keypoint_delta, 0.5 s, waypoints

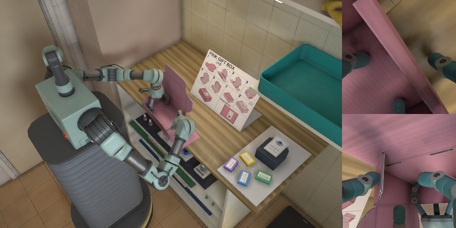R -13 1331 1092, -13 69 72, -88 -41 23, 56, tips 0 -37 147, 31 18 147, -30 18 147. L -150 1372 1277, -4 100 7, -51 -8 85, 85, tips 0 50 147, 44 -26 146, -43 -25 146. Base. Camera 2191, -4 76 65, 100 5 0

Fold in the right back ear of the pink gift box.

R446490571506513479523515498t500503500i500500500m500500500 L501513497491496513502504499t500500500i493496501m487491501 B500500500
